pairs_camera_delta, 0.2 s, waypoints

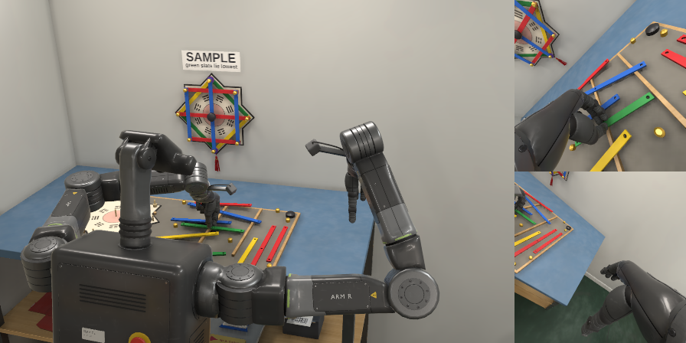R 227 80 1266, 2 92 39, 28 -38 88, 96, tips 15 -12 123, 21 106 124, 4 106 125, -13 107 122, -28 104 102. L -146 161 1714, -6 92 39, -23 37 -90, 1, tips 15 -39 123, 24 -55 125, 7 -55 125, -9 -40 63, -21 -39 57. Base. Camera 853, -3 -92 -39

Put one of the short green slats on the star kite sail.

R: position x=+0 y=+0 z=+0 rotation rx=+0.0 ry=+0.0 rz=-0.1 | L: position x=+0 y=-7 z=-2 rotation rx=+0.0 ry=+0.3 rz=-0.2 grip=-1 thumb thumb_x=+0 thumb_y=-7 thumb_z=-1 index index_x=-1 index_y=+5 index_z=-1 middle middle_x=-1 middle_y=+4 middle_z=-2 ring ring_x=+0 ring_y=+0 ring_z=-4 little little_x=+0 little_y=+0 little_z=-3 | base forward=+0 left=+0 turn_left=+0.0
